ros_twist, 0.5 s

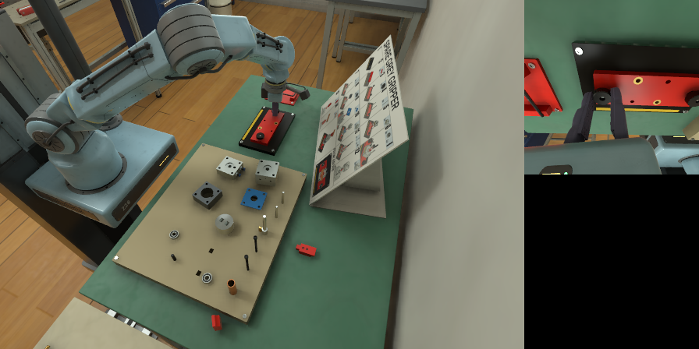R 453 404 16, 0 0 -100, 26 -97 0, 24. Base. Camera 712 -303 602, -26 58 -77, 92 38 -2

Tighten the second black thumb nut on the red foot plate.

twist: {linear: {x: -0.009, y: 0.002, z: 0.000}, angular: {x: 0.00, y: 0.00, z: -0.82}}
gripper: {position: 0.000}
cmd_vel: {linear: {x: 0.000, y: 0.000}, angular: {z: 0.000}}
